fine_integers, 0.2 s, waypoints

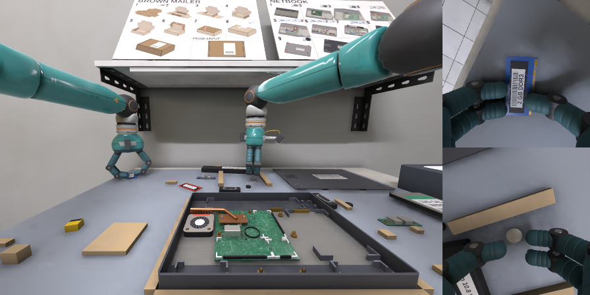R 646 -105 830, 0 0 -100, -97 26 0, 18, tips 0 -18 129, 12 17 130, -12 16 130. L 675 306 810, 0 0 -100, 47 -88 0, 16, tips 0 17 129, 12 -16 131, -12 -16 131. Base. Head 0 8. Camera 189 0 978, 99 0 -14, 0 -100 0
64625,-10463,82956,-19099,24941,95,1800,0,-1834,12945,1151,1703,13028,-1152,1648,13028,67508,30611,80963,30472,7601,27,1609,0,1686,12942,1151,-1632,13054,-1152,-1633,13051,0,0,0,-15,1383

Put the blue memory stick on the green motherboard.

64627,-10472,82961,-19099,24940,96,1815,0,-1840,12915,1151,1730,13042,-1152,1676,13042,67508,30612,80763,30473,7590,33,1423,0,1478,12941,1152,-1371,13063,-1151,-1371,13058,-1,0,0,-10,1388
